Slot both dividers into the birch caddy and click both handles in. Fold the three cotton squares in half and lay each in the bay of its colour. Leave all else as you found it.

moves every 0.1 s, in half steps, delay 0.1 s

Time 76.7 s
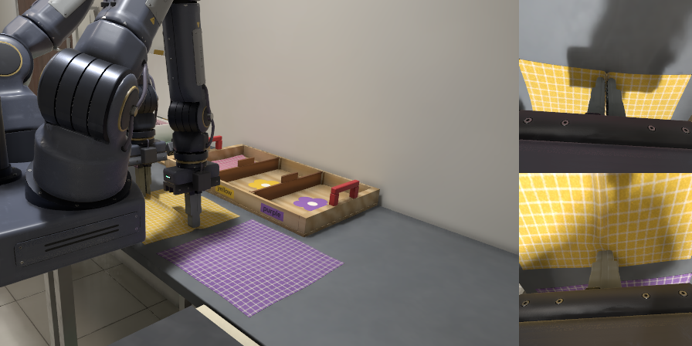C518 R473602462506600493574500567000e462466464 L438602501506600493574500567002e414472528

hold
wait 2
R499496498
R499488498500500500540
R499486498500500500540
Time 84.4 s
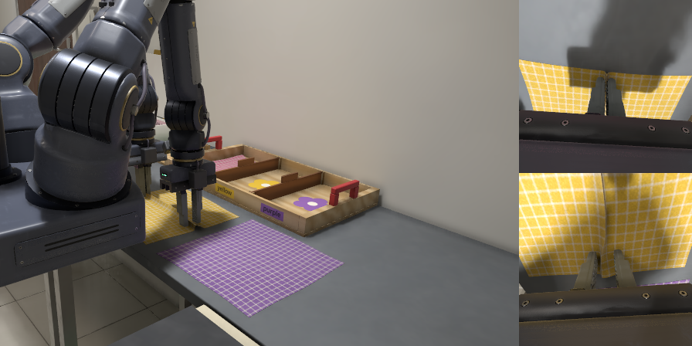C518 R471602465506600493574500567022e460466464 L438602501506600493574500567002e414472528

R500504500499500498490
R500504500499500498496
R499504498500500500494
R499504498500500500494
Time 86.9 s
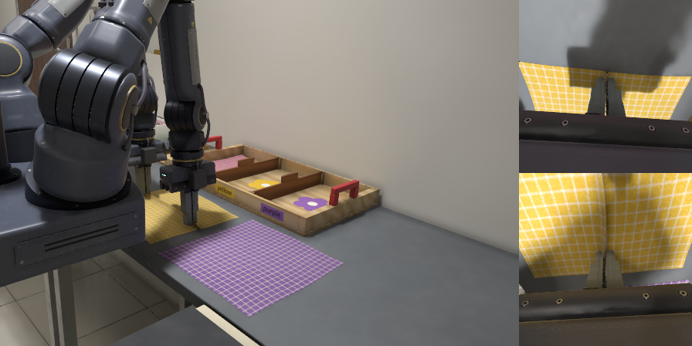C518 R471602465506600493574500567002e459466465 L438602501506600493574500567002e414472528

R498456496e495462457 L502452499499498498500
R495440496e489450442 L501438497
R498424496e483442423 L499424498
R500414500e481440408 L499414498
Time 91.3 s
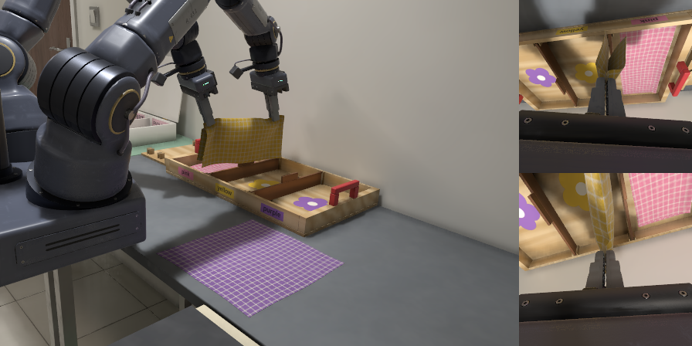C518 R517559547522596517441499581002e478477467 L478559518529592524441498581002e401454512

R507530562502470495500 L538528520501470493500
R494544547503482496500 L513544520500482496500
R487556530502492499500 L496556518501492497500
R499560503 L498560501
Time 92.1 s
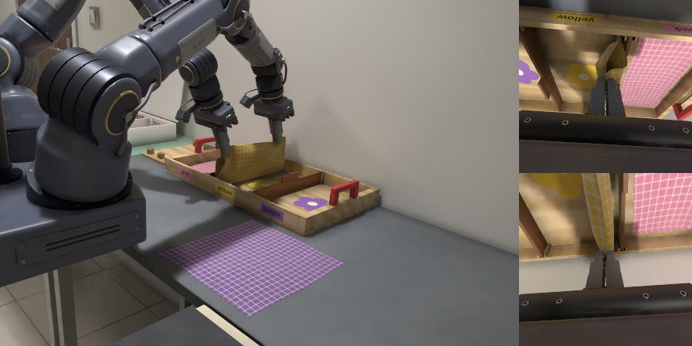C518 R523579552521596521430500571002e484491473 L488578517529591529430500571002e422464506

R537548459 L535548460
R537546459 L537546459
R537546459 L537548459e550546479
R537546459 L537548459
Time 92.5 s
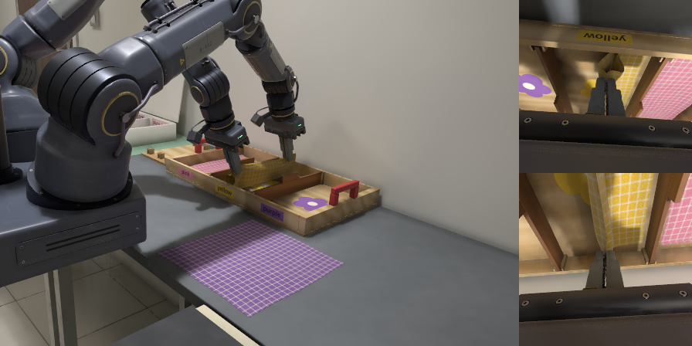C518 R531589544521596521430500571002e489493470 L496588509529591529430500571002e433472500

R535548460 L535546460
R533544461 L534542463
R527536467 L528536469
R515518482 L515520481
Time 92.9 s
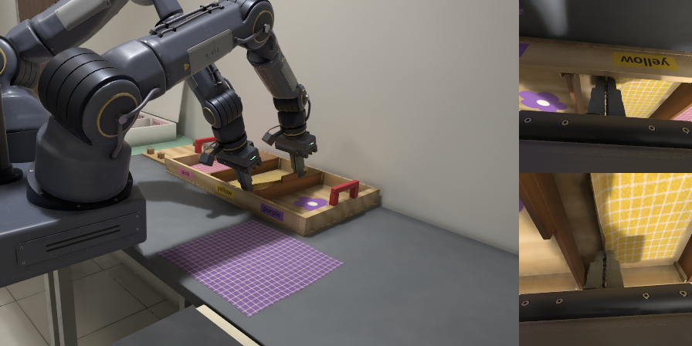C518 R538598537521596521430500571002e495497467 L503597502529591529430500571002e441480495

R505506493
L497498499
hold
L498500501
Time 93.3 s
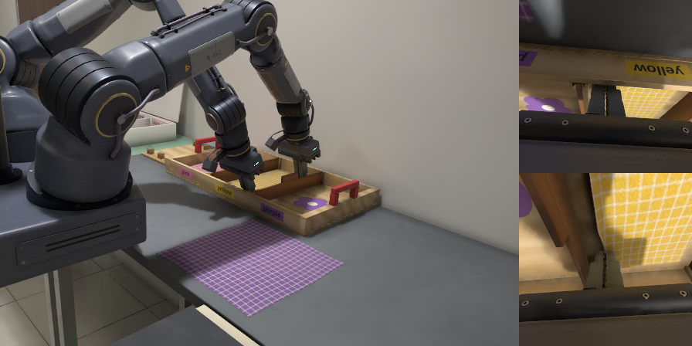C518 R538599536521596521430500571002e495497467 L504598501529591529430500571002e441481494

hold
R498498501 L498500501
R496498502 L496500502
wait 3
R497498499500500500512 L498500501500500500512
hold
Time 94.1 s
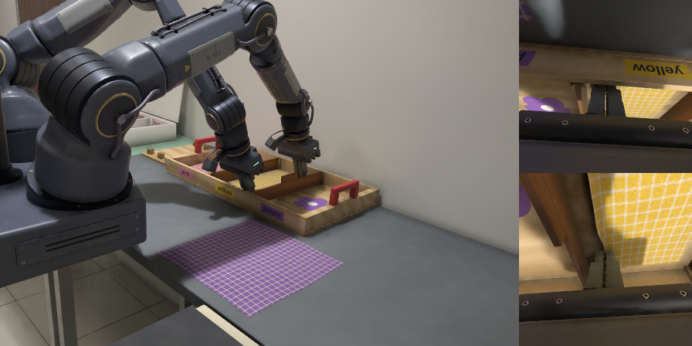C518 R538599536521596521430500571002e495497467 L503598501529591529430500571002e441481495

hold
hold
L499498498
hold
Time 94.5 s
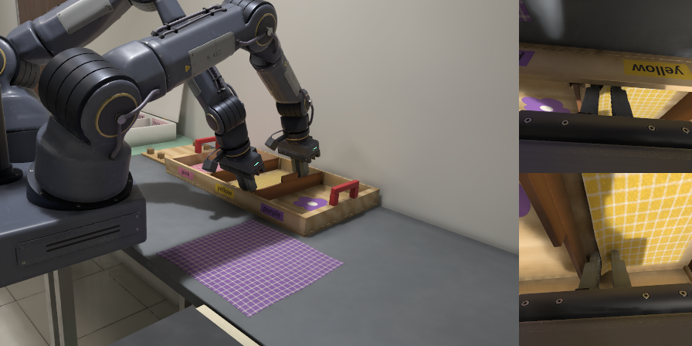C518 R538599536521596521430500571014e495497467 L504599502529591529430500571014e441482495

R500484500 L499484498
R500458500 L497458499
R497426499 L497426499
R495402498 L497402499
R500396484500506500522 L491396491501506502522
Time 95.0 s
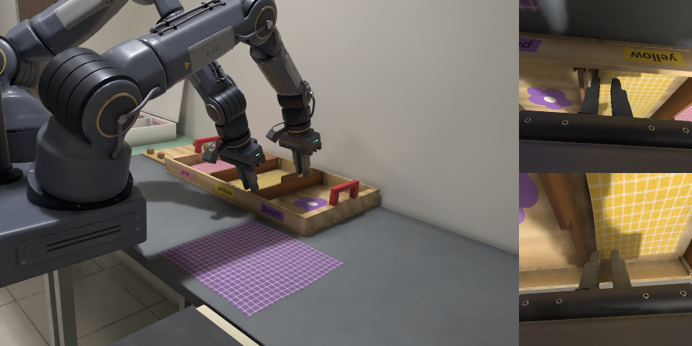C518 R538591536521596521430500571014e494493465 L503591501529591529430500571014e438477496

R505410459499516503500 L479412478500516504500
R510438431499526503500 L468440463499526507500
R512470414500534504500 L461472453499534507500
R511494403500538504500 L457496451500538509500e481486515
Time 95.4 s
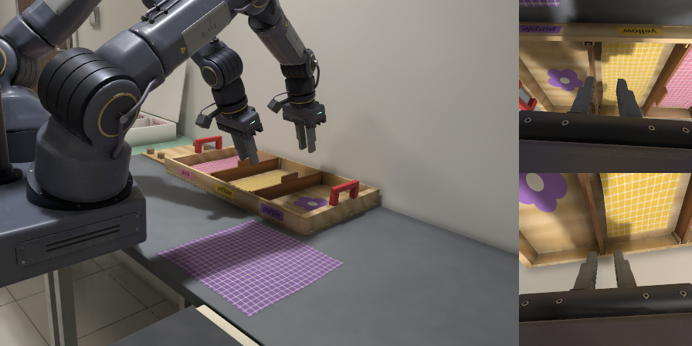C518 R540573529522596519437499578029e492480458 L500573497529592526437498578036e427466500

R511500398499540507500 L457502451500540509500e485492518
R508498398499538507500 L460500456500538509500
R505500392498540505500 L462500455500538509500
R500498391500540504500 L465498457500538509500
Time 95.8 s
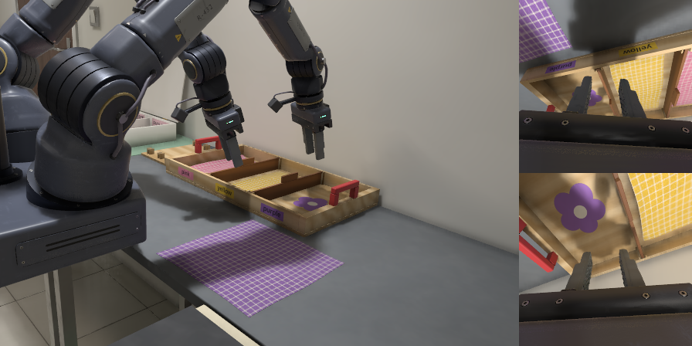C518 R542573506522597512464496593036e491469447 L491573487530594517464494593036e423463502

R496498388500540504500 L467500461499540510500
R494498385498540505500 L471500463499540510500
R490500387498540505500 L475500463499538510500
R486500387499538507500e495474448 L480498463500538509500
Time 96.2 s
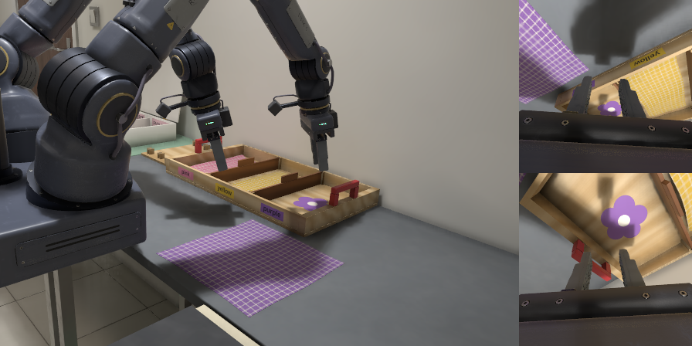C518 R542573483521598506492496600036e488462437 L485573479527596509492493599036e422464506

R482500389499538507500e494474447 L484500463499538507500
R480502384498538505500 L489502463500540509500
R474504386500540504500 L492506464500540509500
R471508388500538504500 L496510463500538509500
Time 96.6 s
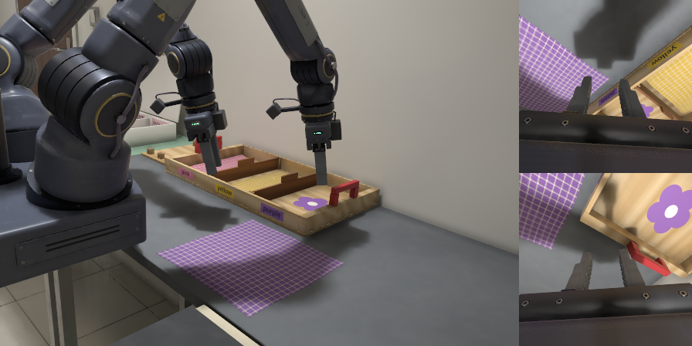C518 R539573460518598501519496598036e486456427 L482573471522598502520493598036e424466508

R467514390498538505500 L499516462498538508500
R462522393499538507500 L502522458499538510500
R460528397499540507500 L504528457500538509500
R460534397498540505500 L507534455500538509500
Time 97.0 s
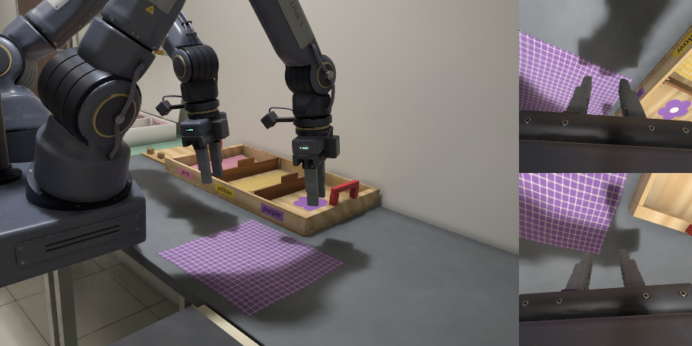C518 R533576440514599497542497591036e484454421 L483576464516599497543496590036e428471509

R456538399498540505500 L511540453499538507500
R459538413500534504500 L511538458499534507500
R467532431500526504500 L508532464500528504500
R478520455499518503500 L504522477499518503500
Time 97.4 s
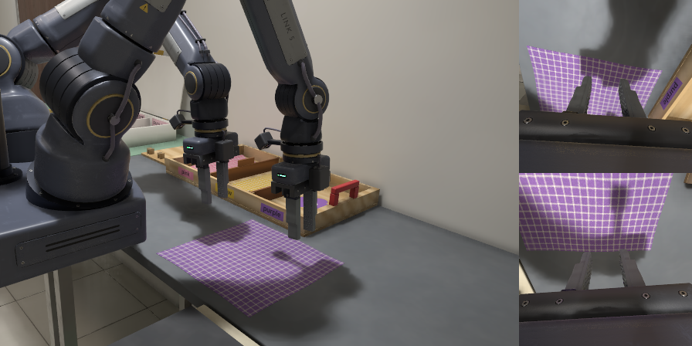C518 R525584420509599494565499576036e487455416 L485584455509599494565499576036e438481507

R487508480
L499500498500502500500
hold
hold
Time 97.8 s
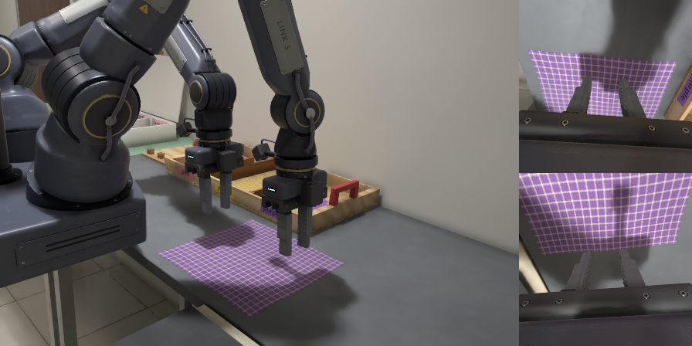C518 R522587414507600493571500570036e488456415 L486587452507600493571500570036e440484505

R502522499 L497520499e510518501
R502544499 L498542496
R504556498 L500556496
R504550498 L500550496
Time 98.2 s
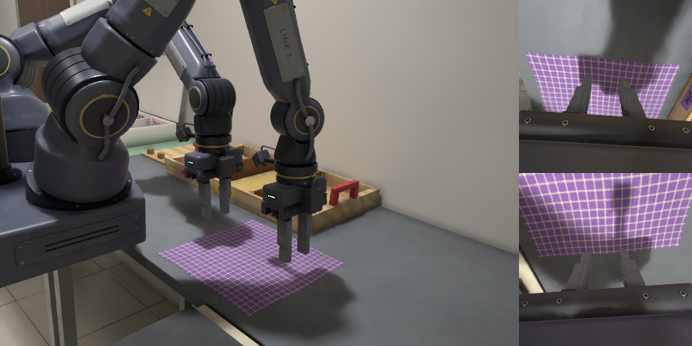C518 R522592414507600493571500570036e492459417 L486591451507600493571500570036e442487505

R502538499 L499540498
R498524501 L498524501499500498500
R498514501 L498516501
R497510499 L497510499
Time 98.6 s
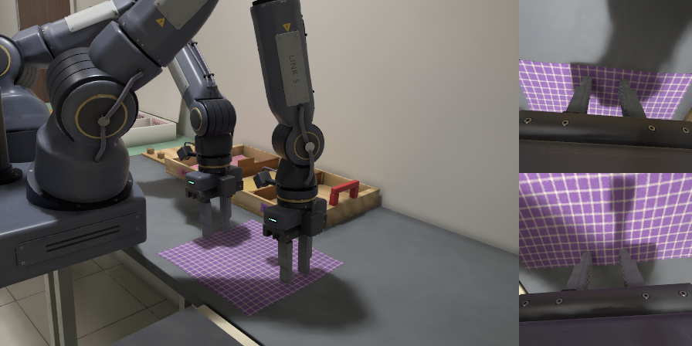C518 R523600414507600493571500570036e500466419 L486600451507600493571500570036e445492503

R497508499 L497508499
R498506501 L497506499
hold
hold
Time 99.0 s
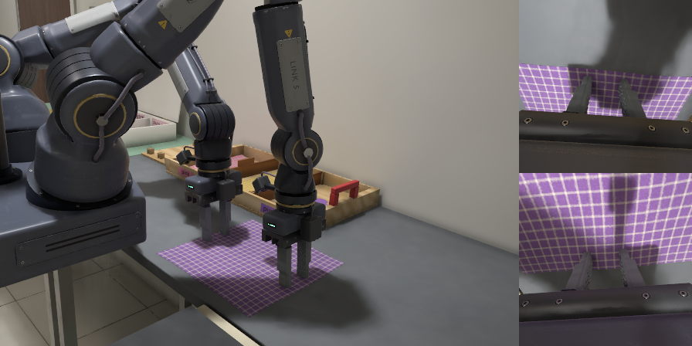C518 R523602414507600493571500570036e501467419 L486602451507599493571500570036e446493502

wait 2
R500504500499500498490 L496504502500500500490
R499504498499500498490 L496506502500500500490
R500504500500500500490 L496506502500500500490
R498504501
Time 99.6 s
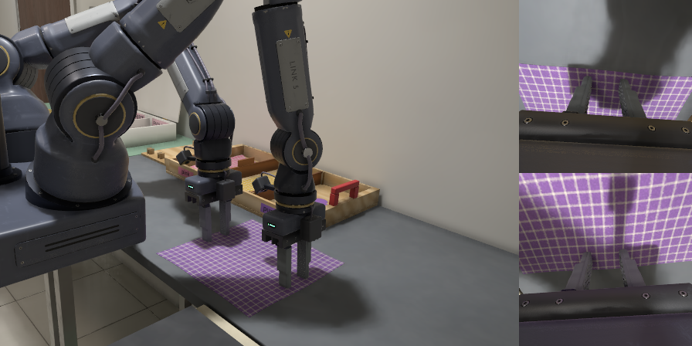C518 R523602414507599493571500570036e501467420 L486602451508599493571500570036e446493502

R499504498500500500490 L496506502500500500490
R499504498499500498490 L494506501500500500490
R497504499499500498490 L496506500500500500490
R497504499500500500490 L496506500501500502490
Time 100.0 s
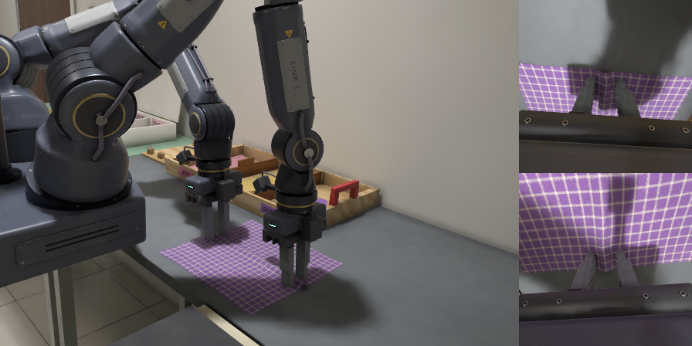C518 R523602414507599493571500570020e501467420 L486602451508599492571500570018e446493502

R498504501500500500491 L498506501501500502491
R498504501500500500491 L497506499500500500492
hold
R497504499500500500495 L496506500500500500495
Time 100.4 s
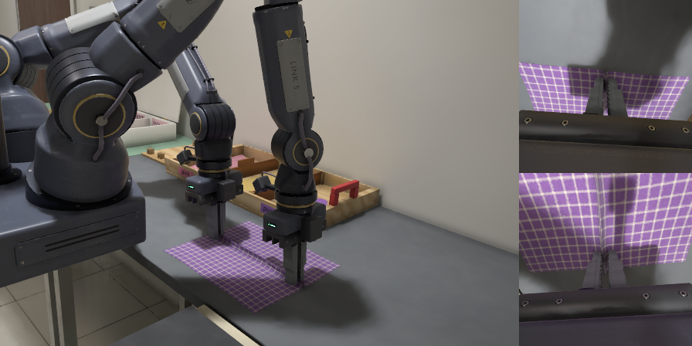C518 R523602414507600493571500570008e501467419 L487602451507599493571500570005e446493502

hold
hold
R498488501 L496490502
R496472502 L499472503
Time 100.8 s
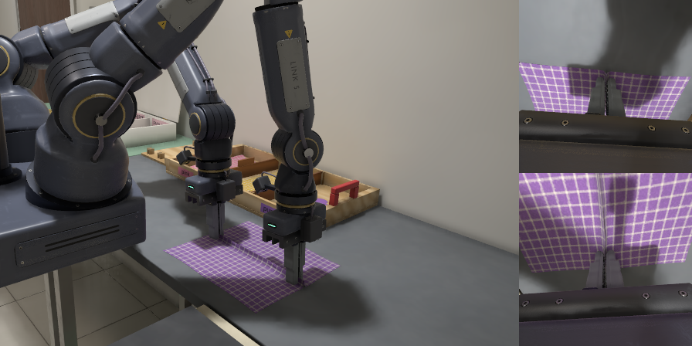C518 R523602414507600493571500570002e501467419 L486602451507599493571500570002e445493502

R496452500 L499454503
R495438498 L498440501
R497424499 L498426501
R498412501 L498412501e473462517
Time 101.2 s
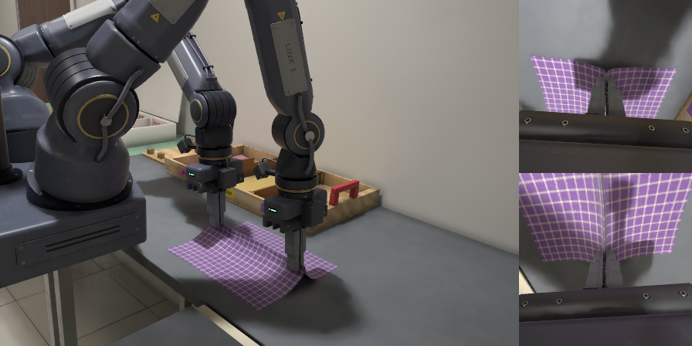C518 R523592414507600493571500570002e491458416 L487592451507599493571500570002e442486504

R498406501 L498406501e471462518
R497406499e423456446 L498406501
R497422499e438472445 L498420501
R497438499 L497436499
